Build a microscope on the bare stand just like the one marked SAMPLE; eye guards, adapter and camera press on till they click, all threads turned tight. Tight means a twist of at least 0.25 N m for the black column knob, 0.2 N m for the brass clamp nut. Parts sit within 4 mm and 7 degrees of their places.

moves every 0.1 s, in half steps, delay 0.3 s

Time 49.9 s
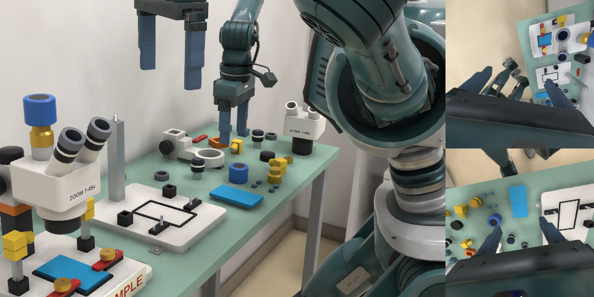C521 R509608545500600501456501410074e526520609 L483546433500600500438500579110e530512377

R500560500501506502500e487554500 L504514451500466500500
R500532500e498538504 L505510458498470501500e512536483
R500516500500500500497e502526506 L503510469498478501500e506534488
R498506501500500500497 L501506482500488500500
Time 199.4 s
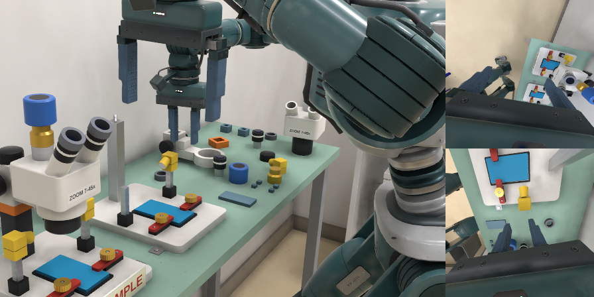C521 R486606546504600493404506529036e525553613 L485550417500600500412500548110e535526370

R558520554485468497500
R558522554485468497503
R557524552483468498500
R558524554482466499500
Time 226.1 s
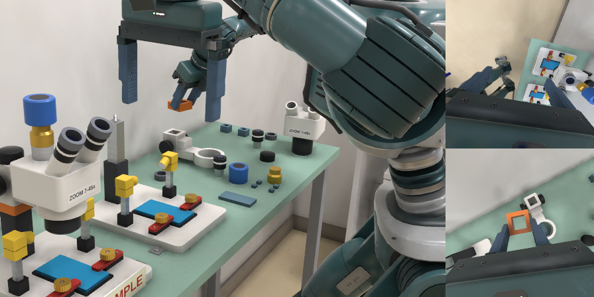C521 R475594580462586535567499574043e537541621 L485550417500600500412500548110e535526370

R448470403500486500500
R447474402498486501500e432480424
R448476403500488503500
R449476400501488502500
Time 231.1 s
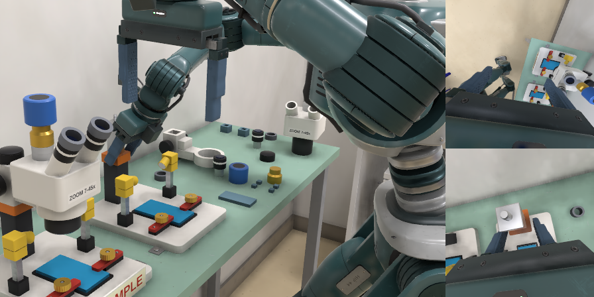C521 R449611528453585525548500588054e504550583 L485550417500600500412500548110e535526370

R531450493503490495500
R523472510507480492500
R514494524510470490500
R511506533511464488500
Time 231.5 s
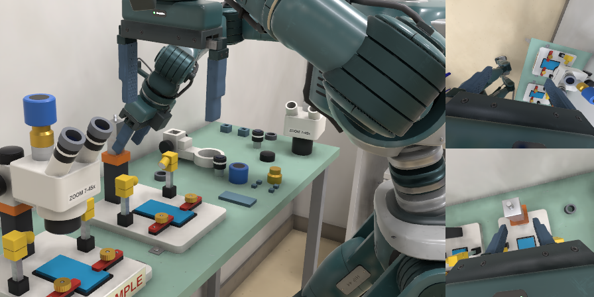C521 R455601526453585525545498590054e504545584 L485550417500600500412500548110e535526370

R511508533512464486500
R512508531512464486500
R512508534510464487500
R511508533511466488500
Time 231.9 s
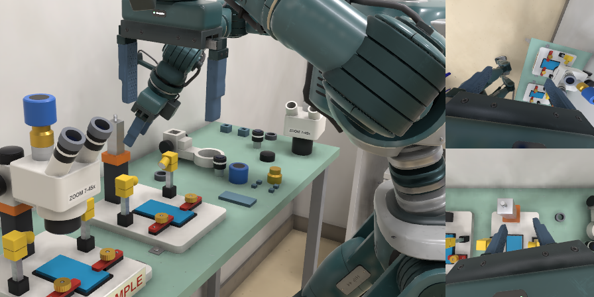C521 R458600532455587520522489597054e508542591 L485550417500600500412500548110e535526370

R511508533511466488500e521486529
R511508533511464488500
R512506534510464487500
R513506533512464486500
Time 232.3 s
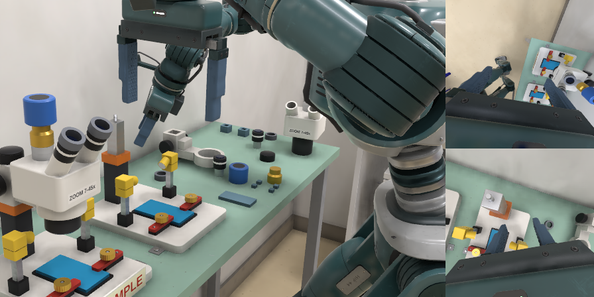C521 R460602539459589517494479598054e513541598 L485550417500600500412500548110e535526370

R511508533513464487500
R511508533511464488500
R512508534510464487500
R512508534512466486500
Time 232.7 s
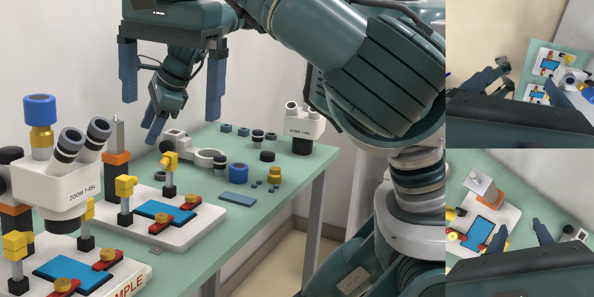C521 R463604546463592514467473590054e517539605 L485550417500600500412500548110e535526370

R512506534513464487500
R512506534511464488500
R512506534511464488500
R512508534510466487500
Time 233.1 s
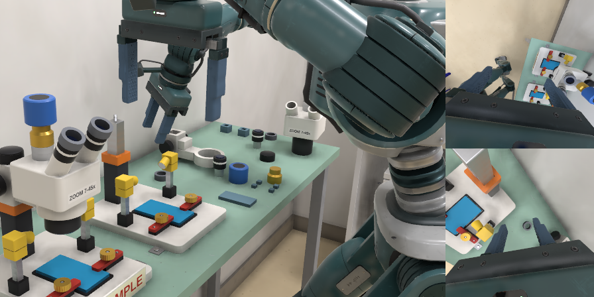C521 R465605554468594513442470576054e522539609 L485550417500600500412500548110e535526370

R512508534510464487500
R511508533508464488500e522490518
R511506533508464491500
R511506533507462492500
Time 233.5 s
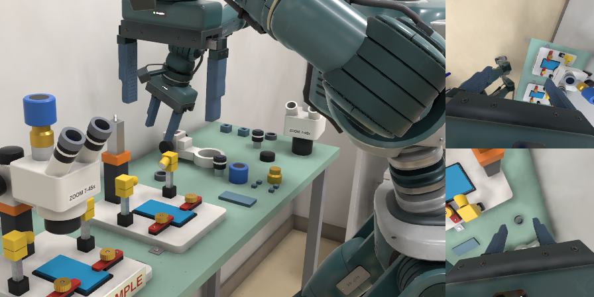C521 R467607561474596512422471555054e526539613 L485550417500600500412500548110e535526370

R512508534504462492500
R511508533504462492500
R511506533504462492500
R512506531501460492500
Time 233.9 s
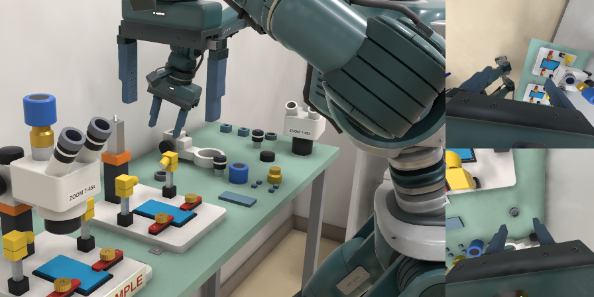C521 R470608568477597510408475531054e532538617 L485550417500600500412500548110e535526370

R511506533501460492500
R511508533502462493500
R511508533502462493500
R512506531502462493500
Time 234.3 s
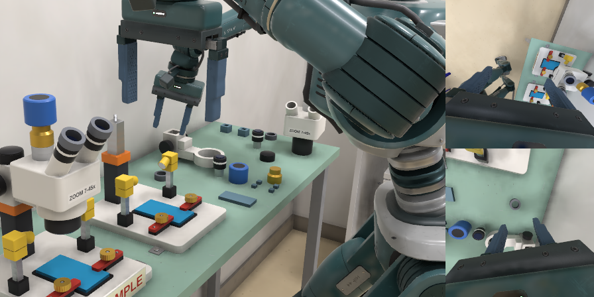C521 R472610575480598505402480503054e538539621 L485550417500600500412500548110e535526370

R511506533502462493500
R511506533502460493500
R512506534502460493500e515494506
R512506534503462490500e516496508
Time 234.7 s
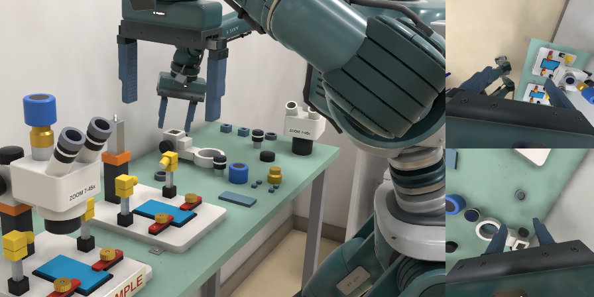C521 R474611582484599502404485475054e543540624 L485550417500600500412500548110e535526370

R512506534504462492500e512504506
R512508531502460493500e511502504
R511508533502462493500e511498504
R512506534502462493500e511502504
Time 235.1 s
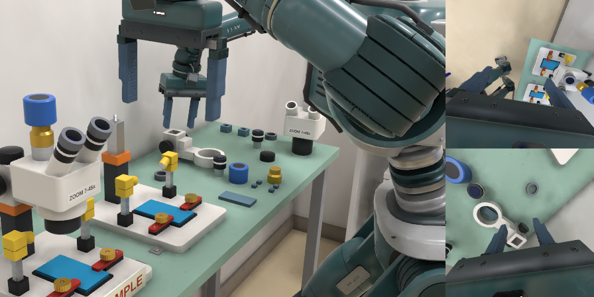C521 R477612589490599500415491449054e546540626 L485550417500600500412500548110e535526370

R512506534502460493500e512506506
R512506534501460492500e508508504
R512508534502464493500e507500502
R508516527503472495500e500502500
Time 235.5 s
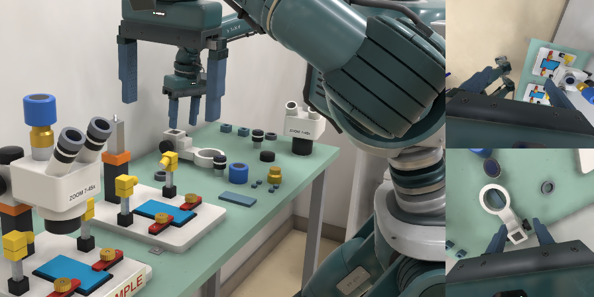C521 R479614596495600499433496426054e549540627 L485550417500600500412500548110e535526370

R505520516502480496500
R503514508
R500506503
hold
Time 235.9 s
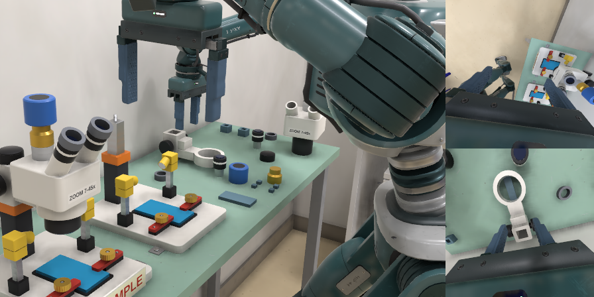C521 R481617602500600500450500414054e549541627 L485550417500600500412500548110e535526370

hold
R500502500500498500500
R501502502
R501502502
hold
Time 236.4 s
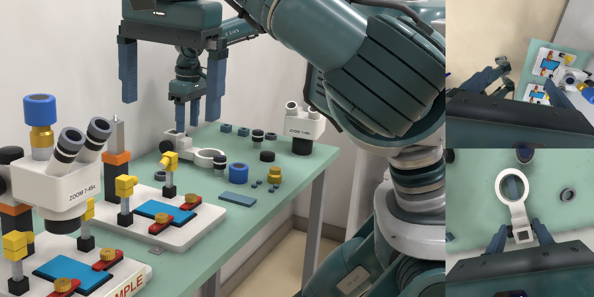C521 R481618603500600500451500413054e549541627 L485550417500600500412500548110e535526370

hold
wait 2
R500520500
R500540500
R501552502
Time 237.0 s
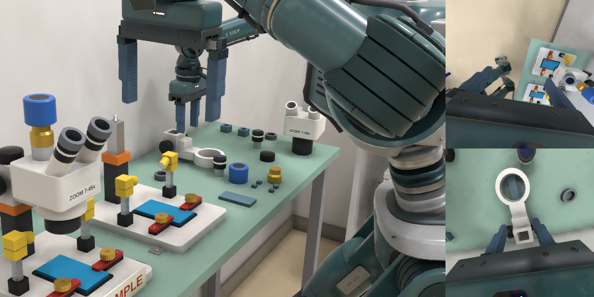C521 R481618603500600500452500413054e549542627 L485550417500600500412500548110e535526370

R501552502
R500550500
R499546498
R498528501
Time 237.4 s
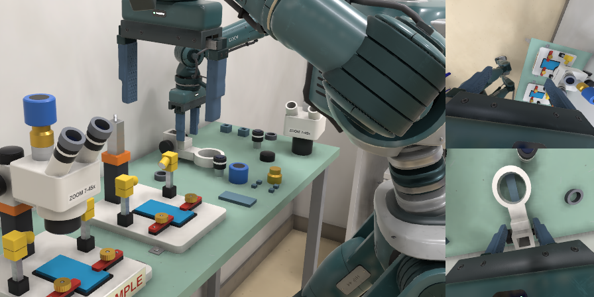C521 R481626603500600500452500412054e547545627 L485550417500600500412500548110e535526370

R500510500
R500500500
R500498500500498500460
R500498500500500500460
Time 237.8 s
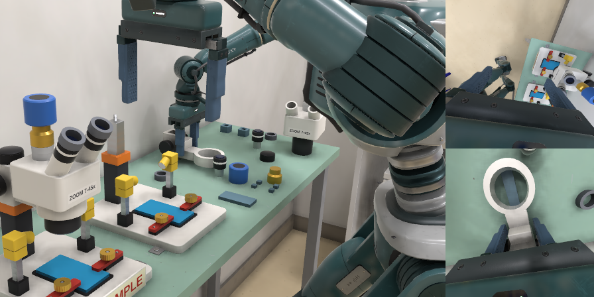C521 R481634603500600500452501412054e546547626 L485550417500600500412500548110e535526370

R500500500500500500460
R500500500500500500460
R500500500500500500490
R500500500500500500490
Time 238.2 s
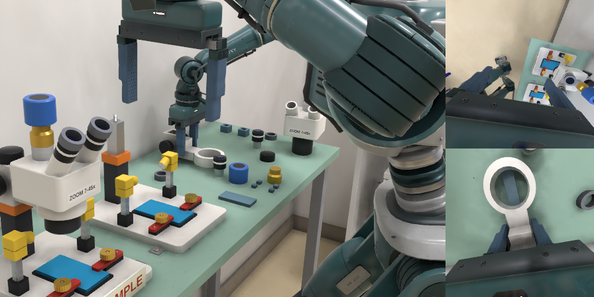C521 R481634603500600500452500412040e546547626 L485550417500600500412500548110e535526370

R500500500500500500490
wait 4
R500472500
R500442500
R497410500
R499392498
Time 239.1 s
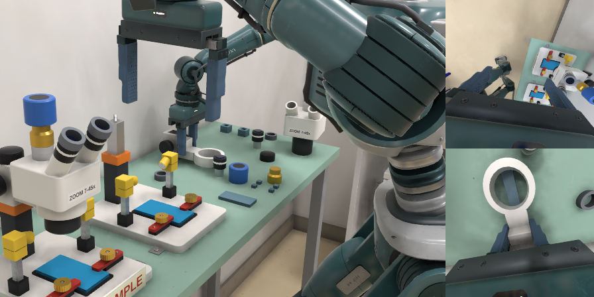C521 R482633603501600500452501412040e546547626 L485550417500600500412500548110e535526370

R498382497e519462505
R497384490e511462501
R491394469e489466493
R482406445e474466487
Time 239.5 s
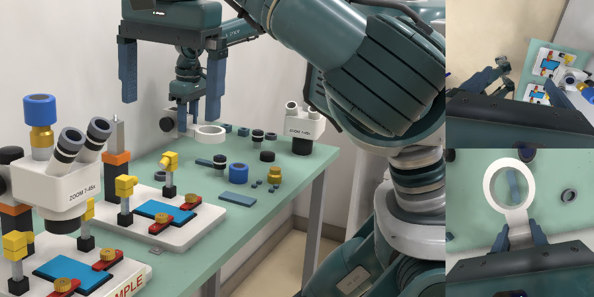C521 R481612603500600500452500412040e550540628 L485550417500600500412500548110e535526370

R475428423e454468478
R470448408e444474471
R469462400e433474461
R467468398e431476455
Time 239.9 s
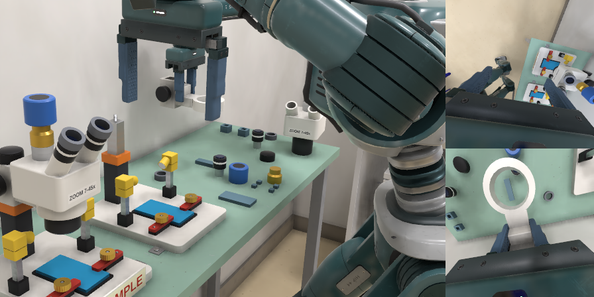C521 R478593592500600500452500412040e546533625 L485550417500600500412500548110e535526370

R465470398e432474450
R466472397e432478444
R467470398e437478440
R469470400e440478435
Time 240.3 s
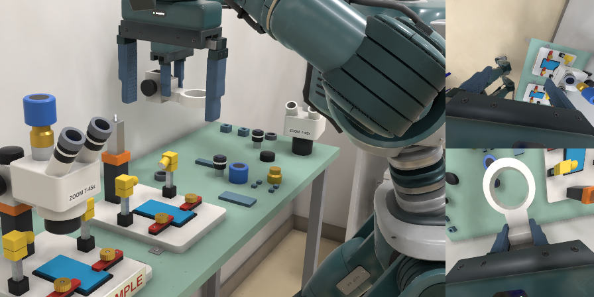C521 R471586571501600500452501412040e531528616 L485550417500600500412500548110e535526370

R467470398e443476428
R467470398
R467470398
R467472401
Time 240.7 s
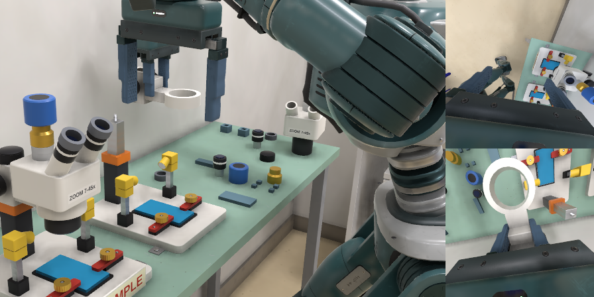C521 R464581549500600500452500412040e518524601 L485550417500600500412500548110e535526370

R475484423
R483494447
R492500473
R496500488
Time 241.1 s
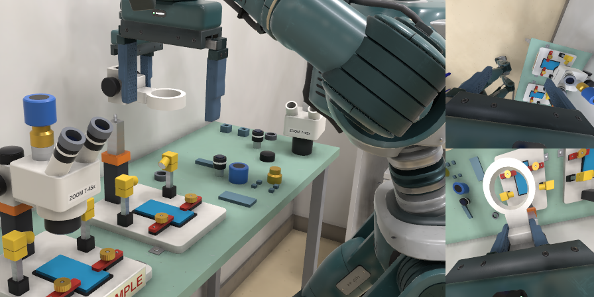C521 R458576528500600500452500412040e509522584 L485550417500600500412500548110e535526370

R499498496
hold
R500496500
hold
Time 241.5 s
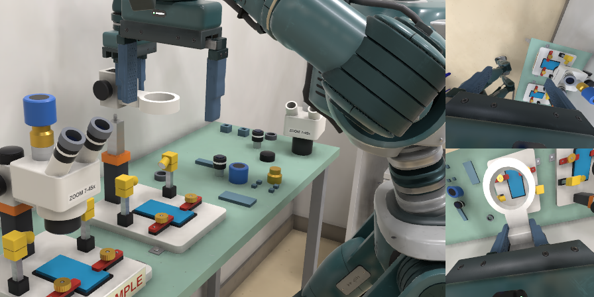C521 R457577524500600500452500412040e507522581 L485550417500600500412500548110e535526370

hold
R500514500
R500528500
R501532502
R500524500
R500524500
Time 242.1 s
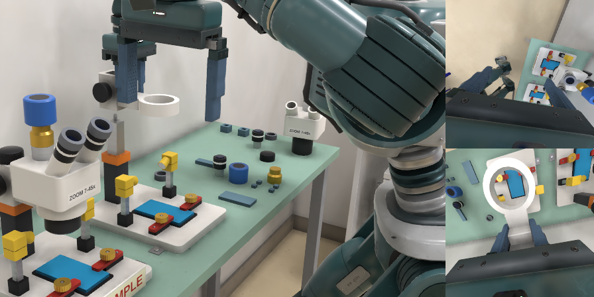C521 R457580524500600500452500412040e507524581 L485550417500600500412500548110e535526370

R500520500
R500512500
hold
hold
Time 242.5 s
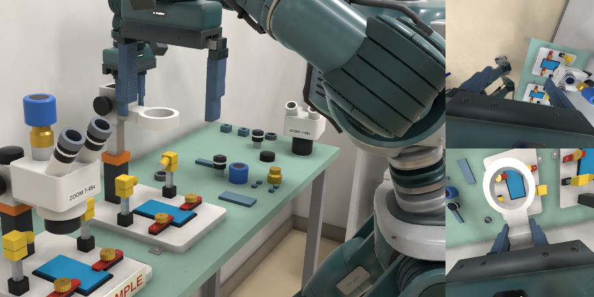C521 R457586524500600500452500412040e506526581 L485550417500600500412500548110e535526370

hold
R500520500
R500546500e497518502
R500564500e496524501
R500560500e494526499
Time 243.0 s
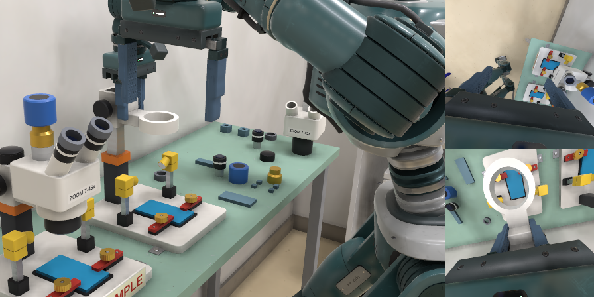C521 R456587524500600500452500412040e506527582 L485550417500600500412500548110e535526370

R501550502e497524502
R500530500e497514500
R500512500e500504500
hold
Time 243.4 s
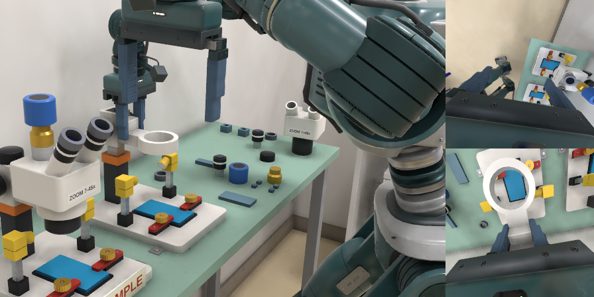C521 R457600524500600500452500412040e505533582 L485550417500600500412500548110e535526370

hold
hold
R500502500500500500510
hold
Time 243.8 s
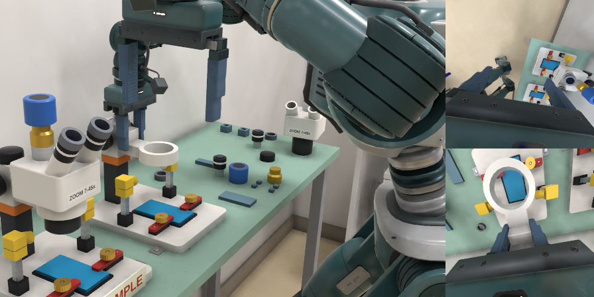C521 R457603524500600500452500412040e504534581 L485550417500600500412500548110e535526370

hold
hold
hold
hold
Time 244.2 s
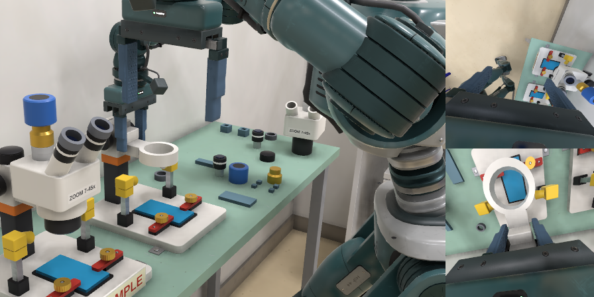C521 R457603524500600500452500412050e504534581 L485550417500600500412500548110e535526370

R500476500
R500450500
R501432502
R509434505500502500500
R534460527500514500500
R561494551500526500500
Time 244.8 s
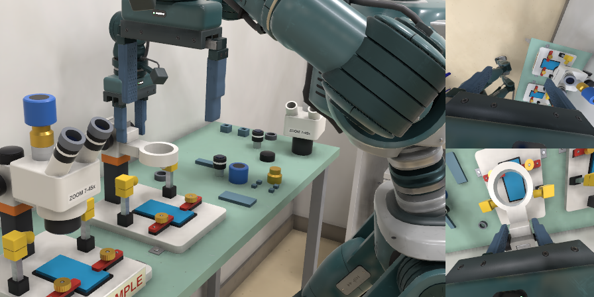C521 R457594525500600500452500412050e505530582 L485550417500600500412500548110e535526370

R578518566500532500500
R583526569499532498500e555498584
R583528569500532497500e558496576
R583532572502534499503
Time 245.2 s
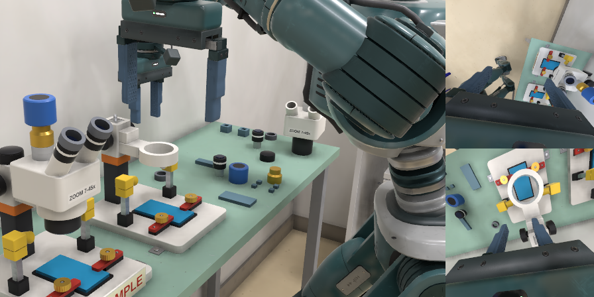C521 R468591534499600500439499421050e512526594 L485550417500600500412500548110e535526370

R579534573502534499500
R575534575500534500500
R571536576499534498500
R570538578500534497500
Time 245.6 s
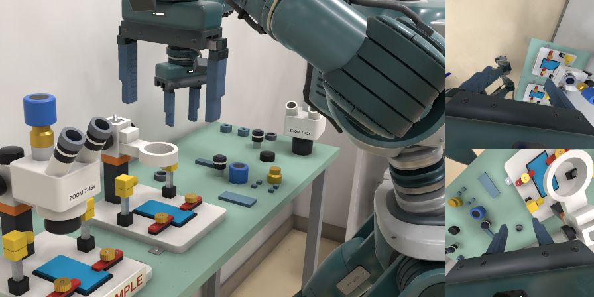C521 R485597549499600500421500438053e526527611 L485550417500600500412500548110e535526370

R567540577502532499500
R567540577502532499500
R566540580500534500500
R565538579500534500500
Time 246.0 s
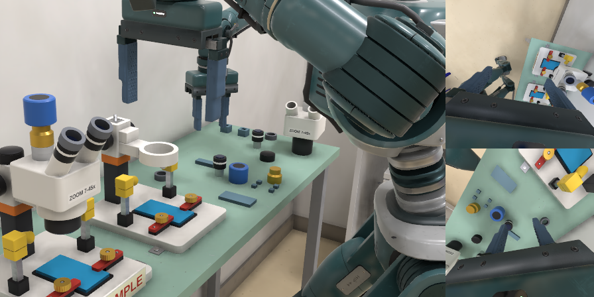C521 R499605566500600500409500460053e544534624 L485550417500600500412500548110e535526370

R565540579502532499500
R566542580502532499500
R564540580500532500500
R566540580500534500500
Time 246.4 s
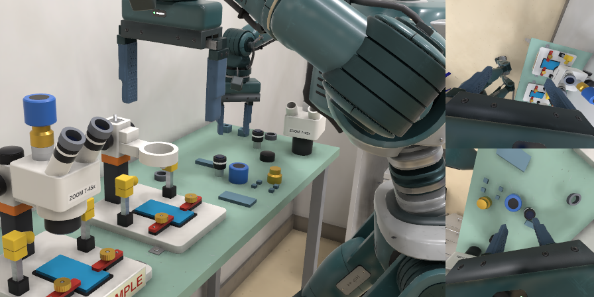C521 R514614583500600500401500483053e569542632 L485550417500600500412500548110e535526370

R566540580502534499500e615534477
R563540575502532499503e601528473
R546538558500524500500e567514478
R530536538502516499500e534492491
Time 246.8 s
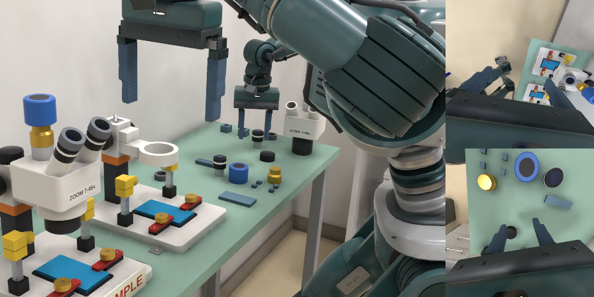C521 R528622600500600500400500508053e595549630 L485550417500600500412500548110e535526370

R515524519502508499500
R506512508500504500500
R502504503
hold
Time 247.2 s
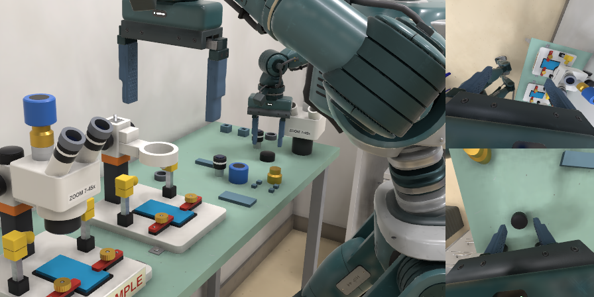C521 R535629609501600501402500521056e604550627 L485550417500600500412500548110e535526370

hold
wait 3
R500516500
R500532500
R501540502e473484511
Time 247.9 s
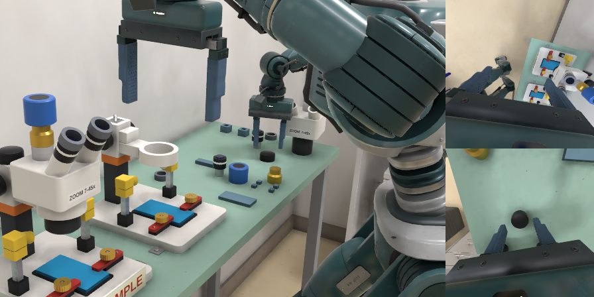C521 R535630610500600500402500521056e604550627 L485550417500600500412500548110e535526370

R500538500
R500524500
hold
hold
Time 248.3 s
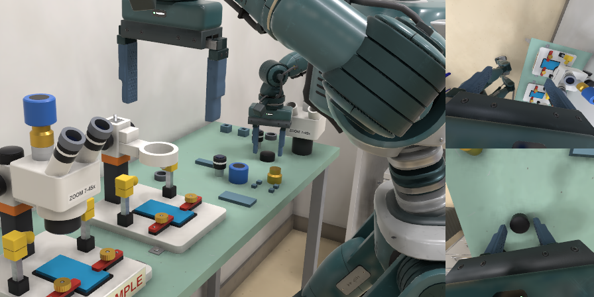C521 R536637610501600500402501521056e600548629 L485550417500600500412500548110e535526370

R500500500500500500460
R500500500500500500460
R500500500500500500460
R500500500500500500460
R500500500500500500460
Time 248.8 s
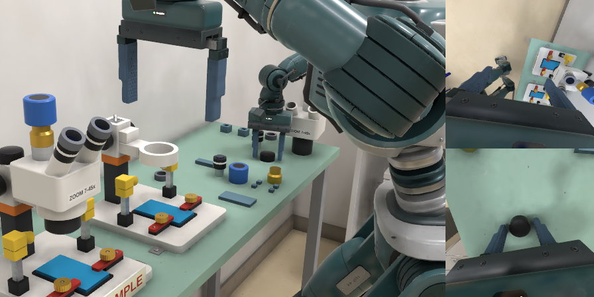C521 R535638610500600500402500521051e599548629 L485550417500600500412500548110e535526370

hold
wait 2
R498474497
R493450491500496500500
R471440470500486500500
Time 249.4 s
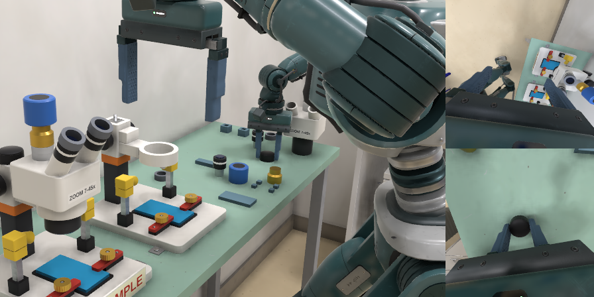C521 R535638610500600500402500521039e599548629 L485550417500600500412500548110e535526370

R449444446500476500500
R438448435502470499500
R436450433500470500500
R437448430500470500500
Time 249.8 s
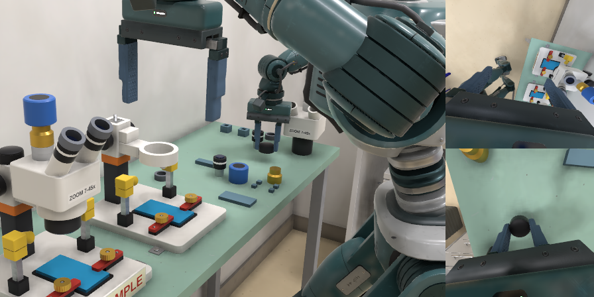C521 R531629605500600500401500515039e596548630 L485550417500600500412499548110e535526370

R438450432500470500500
R436450433500470500500
R436450433500470500500e397470490
R436450433500470500500
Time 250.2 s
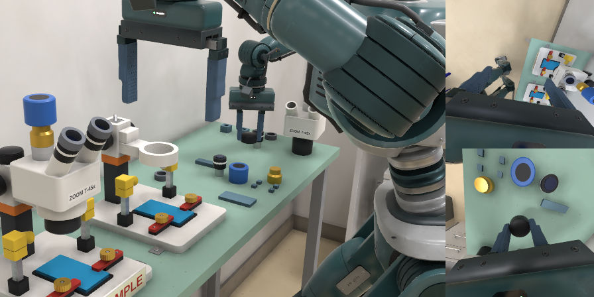C521 R518618591500600501400500493039e575545632 L485550417500600500412500548110e535526370

R435448434500470500500
R435448431497470500500
R436450433498470501500
R435450431500470500500
